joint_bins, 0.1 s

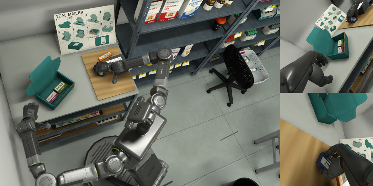R joints 103 71 -123 116 45 -39 31, 467 -326 888, 17 -26 -95, 85 52 1, 40, tips 16 21 124, 21 75 125, 4 75 125, -12 73 121, -27 73 109. L joints 101 55 -99 90 113 -45 -31, 556 211 1027, 15 -10 -98, -54 82 -16, 43, tips 15 -18 124, 21 -76 125, 4 -76 125, -13 -77 122, -28 -78 109. Torso joints 302. Base. Camera 29 537 2620, 6 -46 -88, -82 -53 22

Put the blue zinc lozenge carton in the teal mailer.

128 128 128 128 128 128 128 66 128 128 128 128 128 128 128 128 128 128 128 128 128 128 128 128 128 128 128 128 128 128 116 128 128 128 128 128 128 128 128 128 128 128 128 128 128 128 128 128 128 128
